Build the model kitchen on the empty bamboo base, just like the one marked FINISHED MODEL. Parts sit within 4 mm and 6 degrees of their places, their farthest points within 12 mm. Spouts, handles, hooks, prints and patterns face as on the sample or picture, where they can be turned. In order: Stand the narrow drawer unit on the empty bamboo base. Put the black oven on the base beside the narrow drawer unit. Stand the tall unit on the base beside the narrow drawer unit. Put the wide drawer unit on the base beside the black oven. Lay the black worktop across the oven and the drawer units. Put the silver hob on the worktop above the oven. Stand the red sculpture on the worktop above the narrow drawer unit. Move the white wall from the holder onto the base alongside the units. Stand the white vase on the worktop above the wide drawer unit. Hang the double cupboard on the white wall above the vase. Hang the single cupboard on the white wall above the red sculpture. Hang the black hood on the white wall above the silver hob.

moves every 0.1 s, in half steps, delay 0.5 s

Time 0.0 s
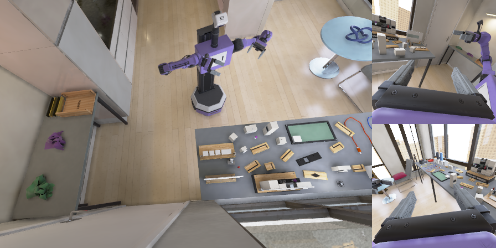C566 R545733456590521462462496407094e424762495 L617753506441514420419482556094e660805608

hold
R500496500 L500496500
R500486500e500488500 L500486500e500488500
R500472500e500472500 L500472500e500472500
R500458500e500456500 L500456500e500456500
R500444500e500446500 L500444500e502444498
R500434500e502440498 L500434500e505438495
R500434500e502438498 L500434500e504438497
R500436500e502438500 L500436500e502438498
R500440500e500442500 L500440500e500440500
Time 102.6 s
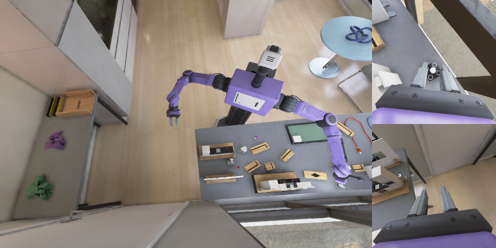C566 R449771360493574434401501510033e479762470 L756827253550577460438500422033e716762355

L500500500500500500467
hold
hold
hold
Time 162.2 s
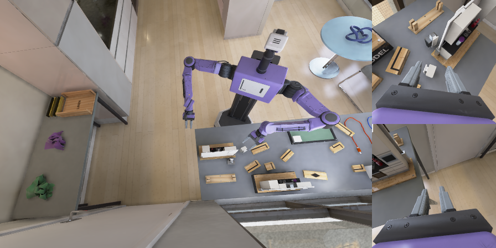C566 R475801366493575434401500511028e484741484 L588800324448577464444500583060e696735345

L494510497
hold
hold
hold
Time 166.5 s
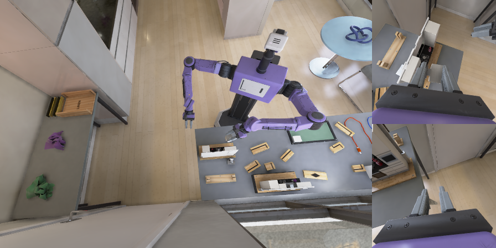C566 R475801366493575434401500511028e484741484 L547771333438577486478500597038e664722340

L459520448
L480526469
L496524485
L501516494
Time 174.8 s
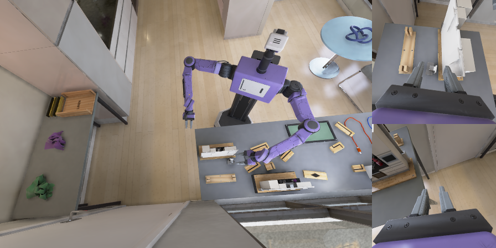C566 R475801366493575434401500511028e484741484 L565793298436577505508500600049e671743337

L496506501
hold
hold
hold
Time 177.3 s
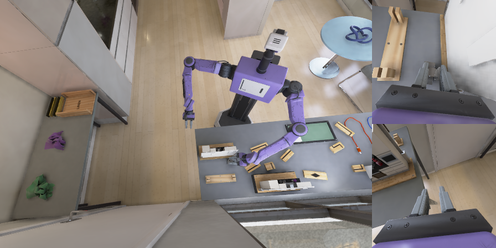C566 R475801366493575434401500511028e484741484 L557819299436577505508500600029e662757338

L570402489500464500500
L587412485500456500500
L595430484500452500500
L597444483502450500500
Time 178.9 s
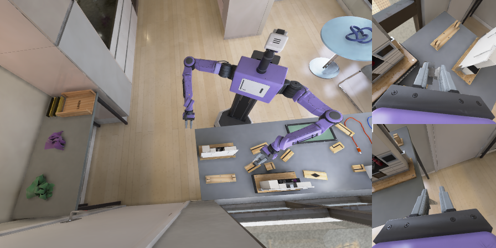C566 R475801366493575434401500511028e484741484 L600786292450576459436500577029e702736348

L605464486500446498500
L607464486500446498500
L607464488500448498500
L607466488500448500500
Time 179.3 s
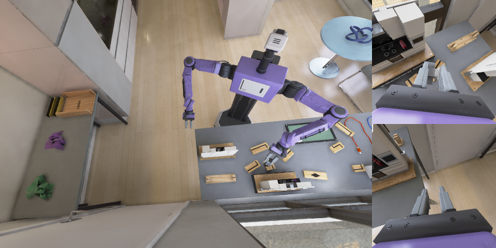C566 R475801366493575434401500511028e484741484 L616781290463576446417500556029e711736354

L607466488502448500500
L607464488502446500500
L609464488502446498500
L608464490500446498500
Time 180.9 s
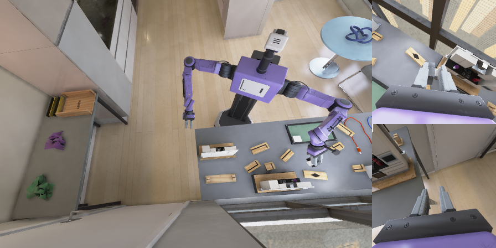C566 R475801366493575434401500511028e484741484 L678760284529576443411500455029e724738368

B499500499
B494500492
B484500480
R499498506 L499498504 B472501464
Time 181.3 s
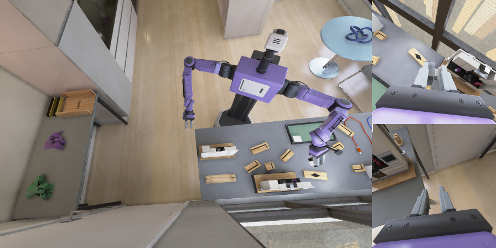C566 R475801366493575434401500511028e484741484 L680759284531577444413500451029e724738368

L499494510 B461502450
B452503439
R501496508 L499494508 B445503433
L500498502500502500500 B442504429
B441504426
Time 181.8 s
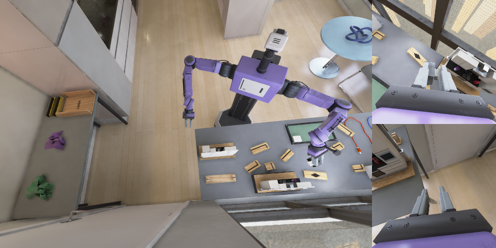C566 R474802371491575434401500513028e486741490 L677760284530577444412500453029e723738368

R502498500 B442504427
B446503433
B452503441
L501502496 B460502451
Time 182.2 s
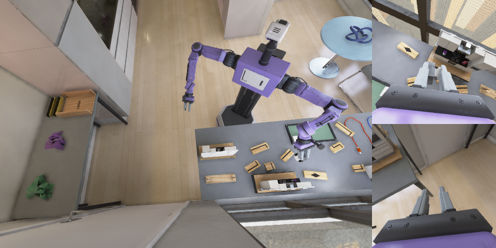C566 R472802415481575437405501530028e504742529 L657759294520577439405500469029e717738368

R499502494 B471501464
L499504494 B483501479
R495504491 L499506492 B494501491
R495504491 B504501494
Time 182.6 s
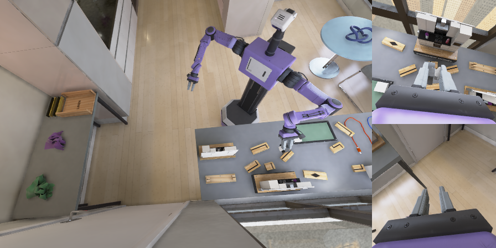C566 R481801467467575442413500550028e536742572 L635759310506577436400500491029e709738369

L499504496500498500500 B513500488
B521500477
B528500468
R496504501 L492500501 B535499461
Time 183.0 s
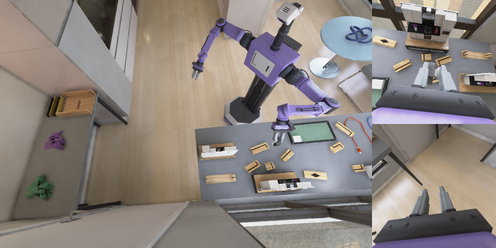C566 R491801494461574446419500559028e557742592 L626758320499576436400500502029e706738370

R496502501 B541499452
B548498447
R498502502 B554497442
R498502502500502500500 L496500501 B559497436
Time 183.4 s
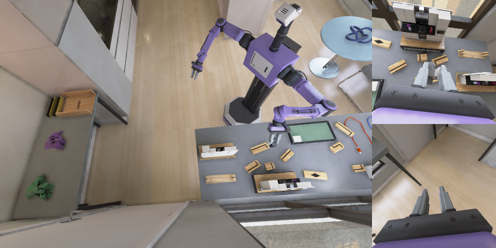C566 R487801496459575448421500562028e556741592 L617759318497577436400500505029e699738367

B563496433
B567495429
R499502504 L497498504500502500500 B570495425
B571495425
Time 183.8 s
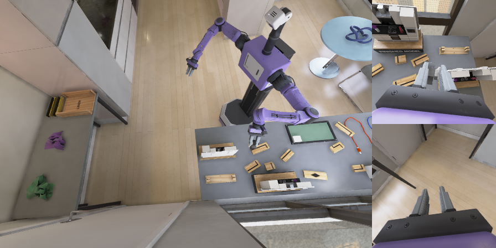C566 R473801508453575453429500571028e554741595 L580759315489576437401500517029e667738353

B573494424
L500498502 B574494423
B573494426
B571495428
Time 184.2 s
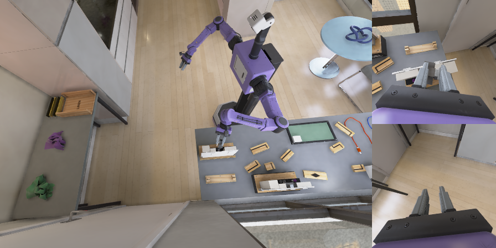C566 R456801530444575464445500584028e552742600 L523759320477577440407500536029e616738341

B569495430
B567495432
R502498500 B563495435
B558496441
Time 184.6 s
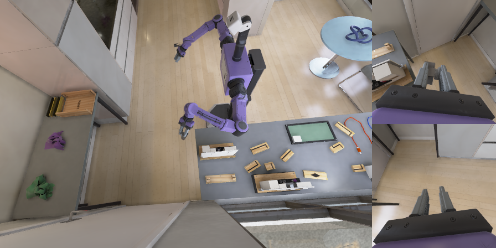C566 R442801560437575477466500594028e551742606 L459759340464577447418500557029e554738339

B553496448
L506496499 B548497453
L506496497 B541497459
R502498498 B534498467
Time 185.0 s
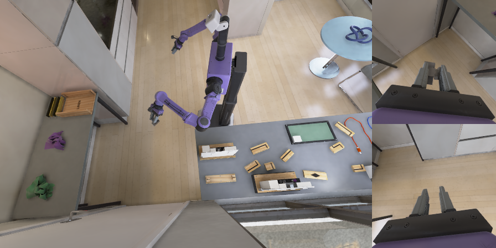C566 R434801591434575491487500599028e550742612 L404759372453577456432500573029e497738350

R502498498 L504498497 B527498474
B520499482
R501498496500498500500 L505498495 B512499490
hold
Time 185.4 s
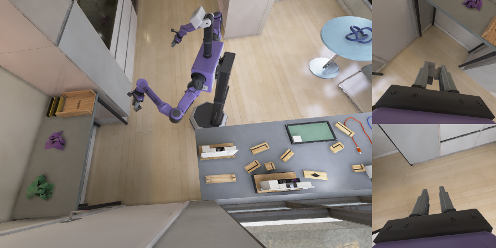C566 R432802615434575502503500600028e551742617 L366759405447577464445500583029e454738368

B503499503
B506499509
B512499519
B518499529
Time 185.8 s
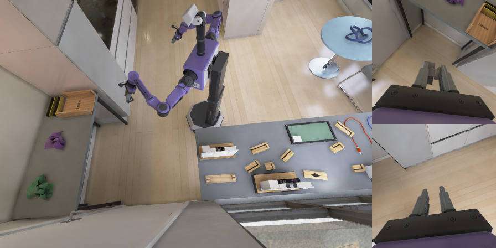C566 R433802628434575508512500599028e551742619 L349759425444577469452500588029e433738380

R492504501 L494504499 B523500540
L496504497500498500500 B527500550
R496498497 L501502494500498500500 B531501559
R498498498 B535502566
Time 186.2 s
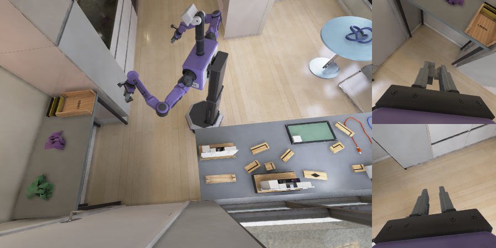C566 R430801628434575507511500599028e548741620 L348759423443576469452500588029e432738380

L500500498 B538502573
B542503577
R498500498 B545504582
R499500496 B548505586
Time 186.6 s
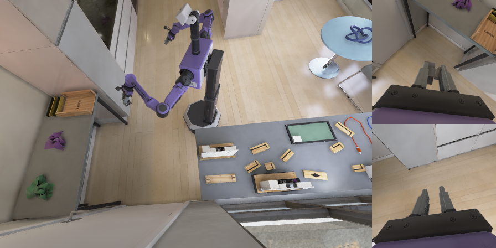C566 R409802624434575501502500600028e528741626 L345759413447577464444500583029e434738376

L501502496 B549505586
B551505587
B552506588
B553506589
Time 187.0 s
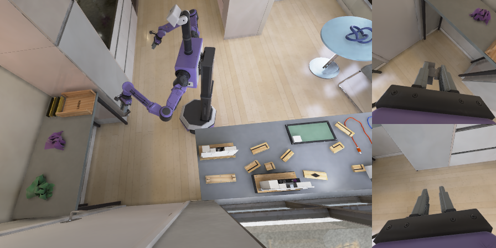C566 R372801608434575489484500599028e487741632 L348759389454576455430500571029e441738369

B553506587
R500498498 B553506584
B552505582
B550505578
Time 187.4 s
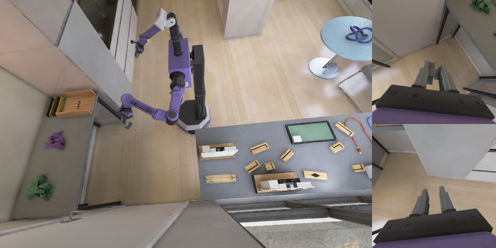C566 R327801577439575473460500592028e434741628 L357759358467576445415500552029e452738362

B548505575
B546505572
R502498500 B543504566
B540504561
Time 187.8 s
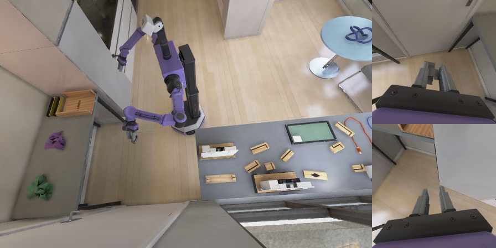C566 R289802532448575458438500578028e379741609 L375759329482577438404500528029e466738357

B536503556
R501498504 L500498502 B533503550
B528503543
B524502536
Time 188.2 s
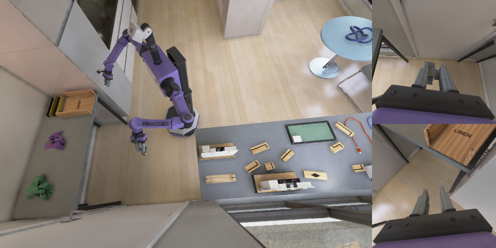C566 R266801485459575448421500562028e335741581 L396759307497577436400500505029e478738356

B519502526
R501498504 L500498502 B514502519
B509502513
R501498506 L497498504 B505502506
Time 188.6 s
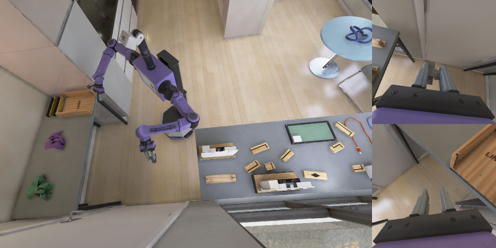C566 R255802445469575441412500547028e306741552 L416759294509577436401500487029e488738357

hold
L500498502
R500500502
hold
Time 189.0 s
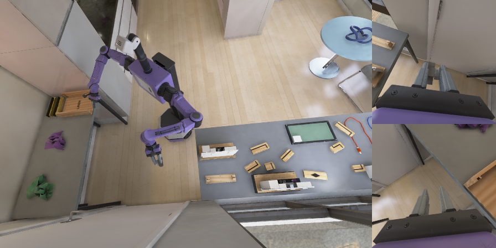C566 R253801424475575439408500538028e293741535 L426759288515577437403500477029e492738358

hold
hold
hold
hold
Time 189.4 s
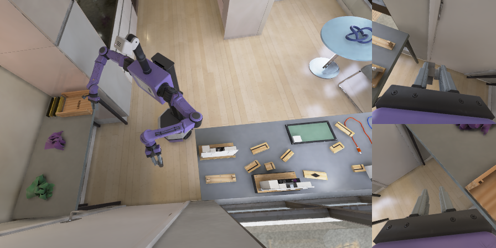C566 R252801423475575438407500538028e292741534 L426759288515577437403500477029e491738357

hold
hold
L522500505500492500500 B500500500
L547502508500484500500
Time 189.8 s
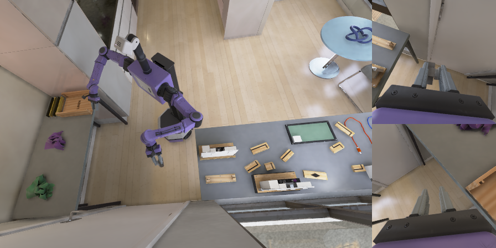C566 R252801422476575438407500537028e292741534 L427759287515577437403500477029e492738357

L584502517500470500500
L612502523500460500500
L630502526500454500500
L637504529500450500500
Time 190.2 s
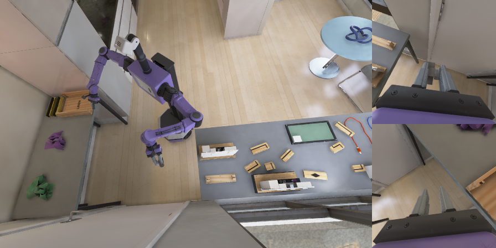C566 R252801422476575438407500537028e292741534 L427759288515577437403500476029e492738357

L639504529500450500500
L639504531502448498500
L639504531502448498500
L639504531500448498500
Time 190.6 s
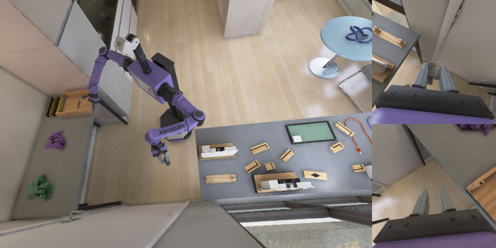C566 R252801422476575438407500537028e292741534 L440759290525576440408500461029e496741361

L641504531500450500500
L641504533500450500500
L641502533500448500500e531494553
L639502535500448498500e530478550
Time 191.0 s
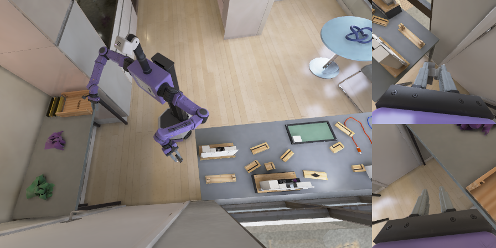C566 R252801422476575438407500537028e292741534 L462760295539577449421500438029e503748368

L637502533500448498500e528474550
L637502533500450498500e526470550
L637502533500450498500
L637502534500450500500
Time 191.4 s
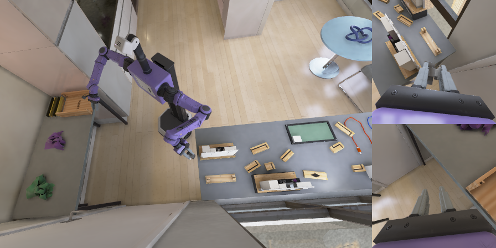C566 R252801422476575438407500537028e292741534 L484761300551577462441499419029e508751376

L635502534500450500500
L631504534500450500500
L615514530500456498500
L596526525500464498500
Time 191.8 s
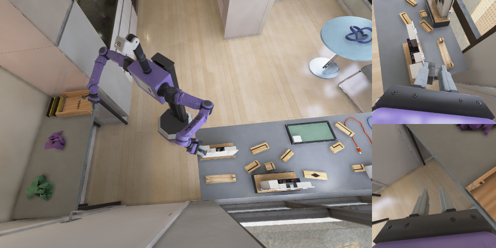C566 R252801422476575438407500537028e292741534 L506761305560577478466500406029e512748384

L562532516500478498500
L531532508
L510524503500496500500
L502516502
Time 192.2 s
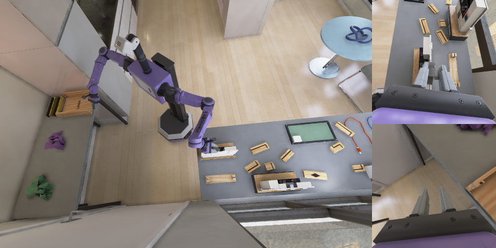C566 R252801422476575438407500537028e292741534 L527762310563577496493500400029e514746389

hold
L500504500
hold
hold
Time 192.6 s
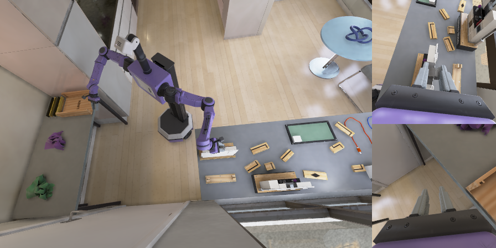C566 R252801422476575438407500537028e292741534 L538767313564577504506500400029e515748390

hold
hold
L500504500
L500508498
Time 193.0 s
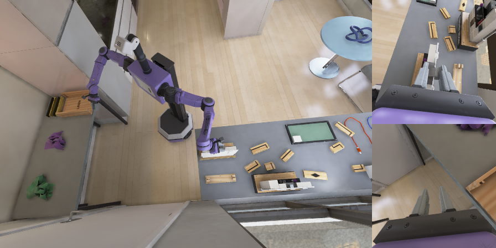C566 R252801422476575438407500537028e292741534 L538768313564577504506500400029e515749391

L500512498500500502500
L500514498
L500516500
L500516500
L500516500
L500514500
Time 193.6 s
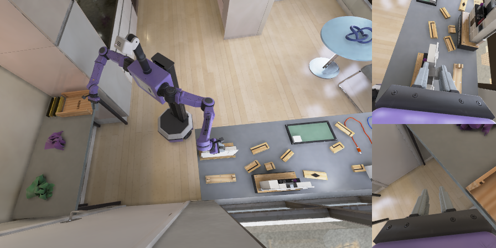C566 R252801422476575438407500537028e292741534 L538769313564577504506500400029e515749391

L500514500
L500514500
L498516500
L498516500
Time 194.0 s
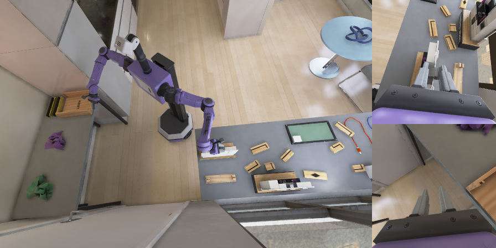C566 R252801422476575438407500537028e292741534 L538772313563577504506500400029e514751391

L498516500
L500516500
L500516500
L500514500
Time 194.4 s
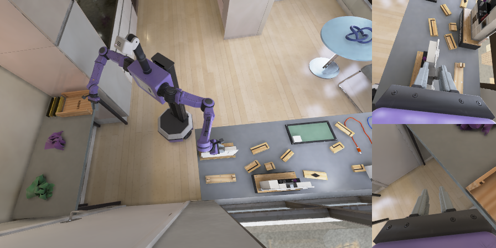C566 R252801422476575438407500537028e292741534 L538774313563577504506500400029e514752391

L500514500
L500514500
L500516500
L500516500
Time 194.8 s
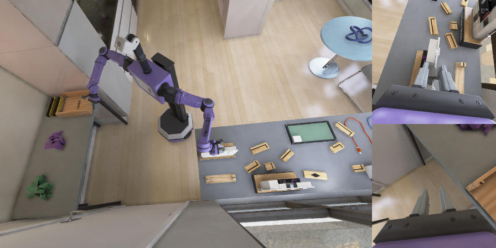C566 R252801422476575438407500537028e292741534 L538777313563577504506500400029e514753391

L500516500
L500516500
L500514500
L498514500
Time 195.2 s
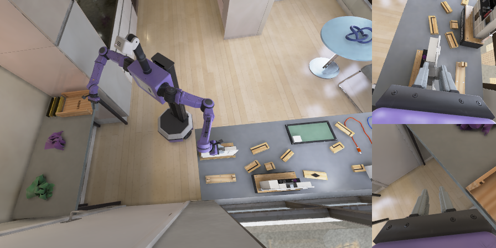C566 R252801422476575438407500537028e292741534 L538779313563577504506500400029e514755392

L498514500
L500516500
L500516500
L500516500
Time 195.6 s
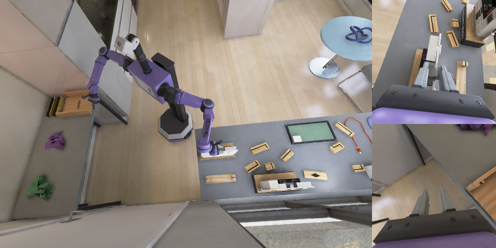C566 R252801422476575438407500537028e292741534 L538782313563577504506500400029e514756392

L500514500
L500514500
L500516502
L500516500
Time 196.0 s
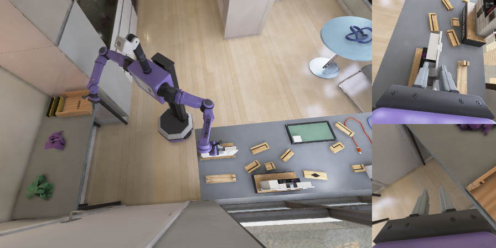C566 R252801422476575438407500537028e292741534 L537784313563577504506500400029e514757392

L500516500
L500512500
hold
hold
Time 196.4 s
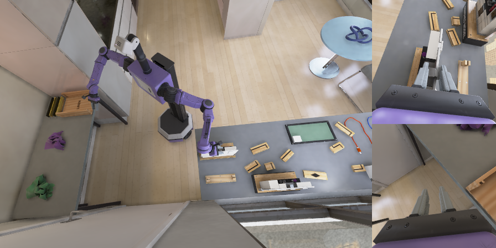C566 R252801422476575438407500537028e292741534 L537787313563577504506500400029e514758392

hold
L500502498500500500500
hold
hold
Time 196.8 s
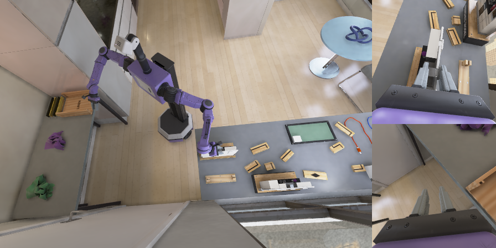C566 R252801422476575438407500537028e292741534 L537788313564577504506500400029e513759392

hold
L500502500500500502500
hold
L500502500500500502511
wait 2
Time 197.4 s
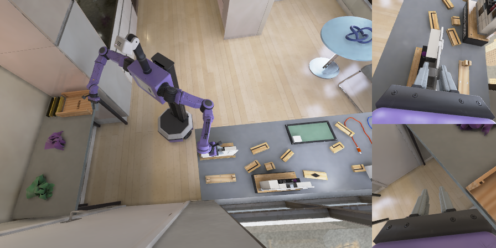C566 R252801422476575438407500537028e292741534 L537788313564577504506500400029e513759393

hold
L498496502
L492478501
L482458500
L472432500500500500503
L459416507500500500526
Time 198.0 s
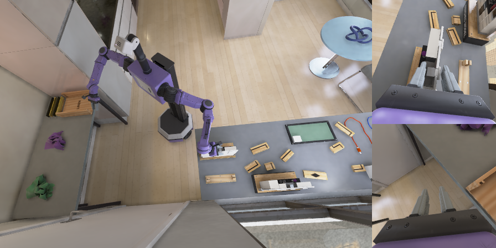C566 R252801422476575438407500537028e292741534 L537789313563577504506500400040e513760393

L444414527
L435422548500500500520e515420524
Re500496500 L435438560e515416538
L443452561502500500506e511418540
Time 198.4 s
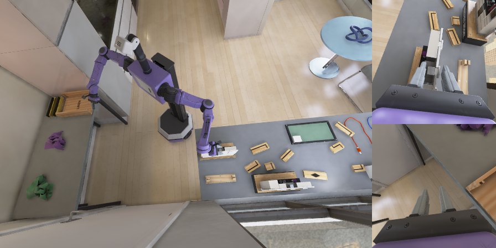C566 R252801422476575438407500537028e292741534 L536785313563577504506500400040e514758392

L457468551e507438535
L469480534e503458523
L481490520e500472512
L490496511500498500500e501480510
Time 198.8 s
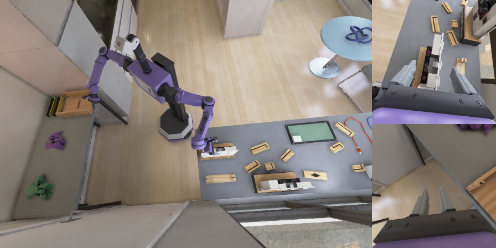C566 R252801422476575438407500537028e292741534 L527772317563577503506499400086e515749393

L497498506e499488504
Le500494502
hold
hold
